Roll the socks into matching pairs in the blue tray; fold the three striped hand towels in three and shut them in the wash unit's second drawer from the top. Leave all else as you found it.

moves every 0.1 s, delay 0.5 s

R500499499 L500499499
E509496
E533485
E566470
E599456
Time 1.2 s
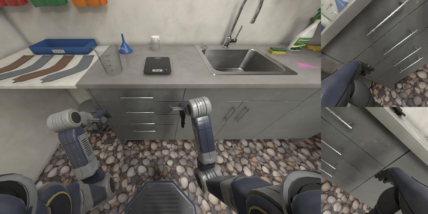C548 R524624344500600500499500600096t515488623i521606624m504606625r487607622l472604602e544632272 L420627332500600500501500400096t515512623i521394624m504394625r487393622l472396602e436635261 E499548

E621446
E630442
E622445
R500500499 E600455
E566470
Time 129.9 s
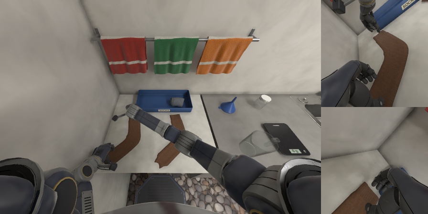C552 R443664359497600507456493590042t515518624i521576625m504575625r487576622l472578609e524615291 L424666292500600503509503400048t515485624i521422625m504422625r488421621l472419609e458614195 E500552

L502499499
hold
L502500499
hold
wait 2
R501503498 L501502500
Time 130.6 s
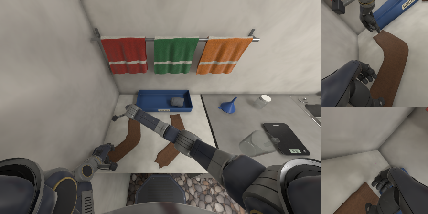C552 R443664359497600506456493590042t515518624i521576625m504575625r487576622l472578609e524615291 L425666292500600503509503400048t515485624i521422625m504422625r488421621l472419609e458614195 E500552

R500508497499500500500 L501506500
R500511495499501499500 L500509501
R500512495499502499500 L500510502
R500513495498502499500 L500511501
R500512496 L501511500
R500510497499501500500 L501509500
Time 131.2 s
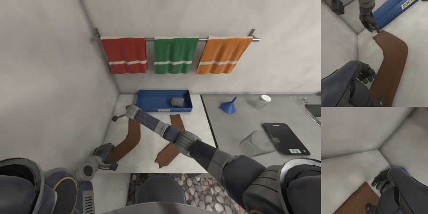C552 R443666358497600506456494590042t515518624i521576625m504575625r487576622l472578609e523615291 L425667292500600503509503400048t515485624i521422625m504422625r488421621l472419609e458614195 E500552

R501508498 L501507500
R501505499 L501506499
R500504499500500500500 L501504499
R501503499 L501503499
Rt500500501
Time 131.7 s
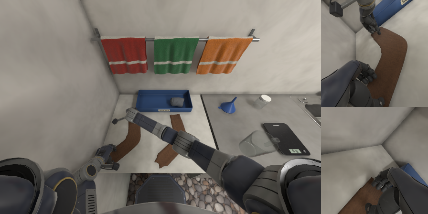C552 R442673356499600503459497591042t515518624i521576625m504575625r487576622l472578609e521615290 L424673293500600503509503400048t515485624i521422625m504422625r488421621l472419609e457616196 E500552

hold
hold
R502503498t500505500i500496500m500495500r500495500l500495500 L501503500t501495500i500505500m500505500r500505500l500504500
R502503497 L500503501
R503503496t501505500i500496500m500495500r500495500l500495500 L500502502i500505500m500505500r500505500l500504500
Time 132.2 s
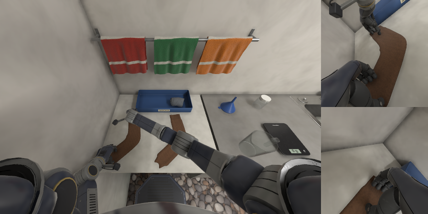C552 R442675357499600503459497591042t515518624i521576625m504575625r487576622l472578609e520614290 L424675293500600503509503400048t515485624i521422625m504422625r488421621l472419609e457616196 E500552

R503503496t501505500i500496500m500495500r500495500l500495500 L500503503i500505500m500505500r500505500l500504500
R503503497t501504500i500496500m500495500r500495500l500495500 L500503503t500496500i500505500m500505500r500505500l500505500
R503503497t501504500i500496500m500495500r500495500l500495500 L500502502t500496500i500505500m500505500r500505500l500505500
R503503496t501504500i500496500m500495500r500495500l500495500 L500503502t500495500i500505500m500505500r500505500l500505500
R503503496t500504500i500496500m500495500r500495500l500495500 L500503503t501495500i500505500m500505500r500505500l500505500
R502503496t500504500i500496500m500495500r500495500l500495500 L500503502t501495500i500505500m500505500r500505500l500505500
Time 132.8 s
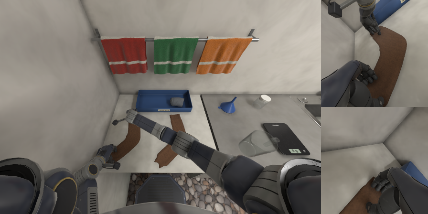C552 R442675356499600503459497591034t514522624i521572625m504571625r487571622l472573609e521615290 L424675294500600503509503400041t515483624i521426625m504427625r488426622l472423609e457617198 E500552

R502503497t500504500i500496500m500495500r500495500l500495500 L500503502t501494500i500506500m500505500r500505500l500506500
R503503497t501504500i500496500m500495500r500495500l500495500 L500503502t501494500i500506500m500505500r500505500l500506500
R503503496t501504500i500496500m500495500r500495500l500494500 L500503502t500494500i500506500m500505500r500505500l500506500
R503503496t501504500i500496500m500495500r500495500l500494500 L500503502t500494500i500506500m500505500r500505500l501506500
R503503497t500503500i500495500m500494500r500494500l501494500 L500503502t500494500i500506500m500505500r500505500l501506500
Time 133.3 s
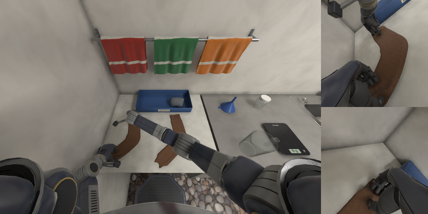C552 R443675354499600503459497591020t515528624i521565625m504563625r487563622l472565609e522616289 L424675296500600503508503400031t514481624i521434626m504435625r488434622l472431609e456618199 E500552

Rt500503500i500495500m500494500r500494500l501494500 L500503502t501493500i500507500m500505500r500505500l500506500
R502503498t500504500i500495500m500494500r500494500l500494500 L500503502t501493500i500507499m500505500r500505500l500506500
Rt500504500i500495500m500494499r500495500 Lt500493500i500507498m500505500r500505500l500506500
Rt500505500i500494500m500498499 Lt500493500m500506500r500505500l500505500
Rt500502500i500494499 Lt500496499i500501500m500501500r500505500
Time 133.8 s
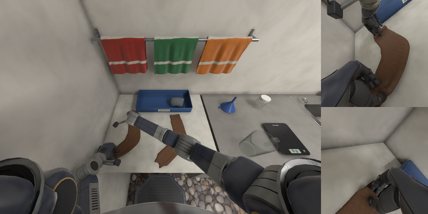C552 R443675353499600503459497591008t515535624i521559625m504555626r487555622l472556609e523617288 L424675298500600503509503400018t514475625i521442626m504442625r488442622l472440609e456619200 E500552

Rt500503499i500494498m501497499 Lt501484495i499507498m500504498
Rt501515495i499492496m501493497 Lt503472490i498514494m501507496
Rt503526489i498487494m501490495 Lt504465485i498519491m501510495
Rt504535484i498482492m501488494
Rt504534484
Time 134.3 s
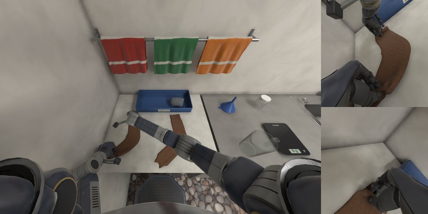C552 R444675353499600503459497591001t515536625i521554626m503550626r487547622l472549609e524618288 L424675299500600503509503400004t515469625i521451625m504449626r488450622l472449610e456620201 E500552

hold
hold
hold
R503500499 L501500499
R503497499 L501496499
